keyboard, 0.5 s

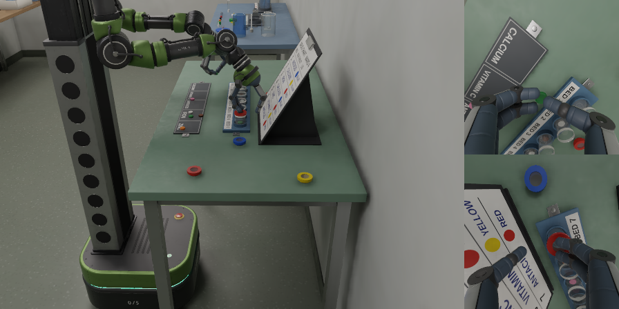R 45 577 1338, 4 100 -2, -95 5 32, 44, tips 0 -32 145, 12 29 144, -12 29 144. L -80 583 1733, 5 100 3, 86 -6 51, 5, tips 0 11 129, 12 -11 131, -12 -12 131. Base. Camera 655, -1 49 87, 100 2 0

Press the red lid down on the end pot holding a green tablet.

R> d4 r26 z6 index 0 1 2 middle 0 3 2 L> d91 f6 w7 q2 x5
